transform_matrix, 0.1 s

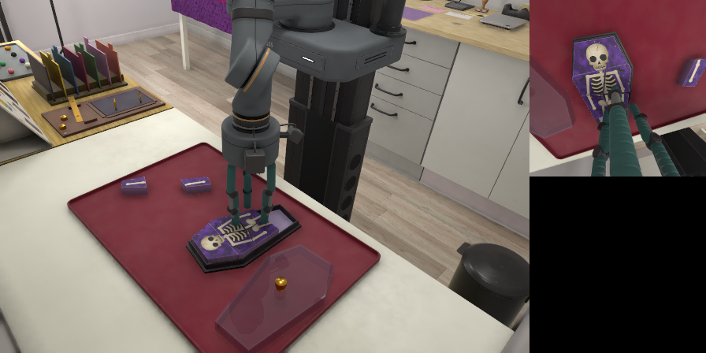R 466 254 44, 0 0 -100, 42 -91 0, 50. Camera 874 706 585, -56 -57 -60, -73 68 4
matrix: 0.906 0.423 0.004 0.466 0.423 -0.906 0.005 0.254 0.005 -0.003 -1.000 0.044; gripper: 0.050

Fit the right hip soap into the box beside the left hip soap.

matrix: 0.891 0.455 0.003 0.465 0.455 -0.891 0.005 0.245 0.005 -0.003 -1.000 0.050
